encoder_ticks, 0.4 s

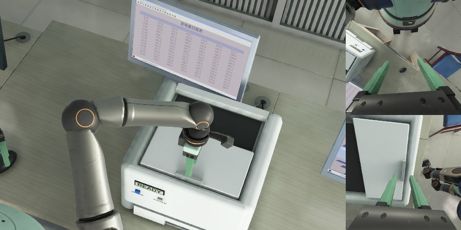R joints 127 4 93 106 56 76 31, 234 -546 318, 0 0 -100, -71 71 -1, 35. L joints 149 0 -95 70 148 -105 76, 281 -45 543, 0 0 -100, 0 100 0, 80. Torso joints 362. Camera -468 -77 1622, 53 -30 -79, -42 -91 6
3491,2088,3109,3253,2680,2911,2401,35,3744,2053,972,2846,3731,854,2907,80,362

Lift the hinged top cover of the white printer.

3446,2113,3171,3280,2746,2842,2374,30,3744,2053,972,2846,3731,854,2908,80,362
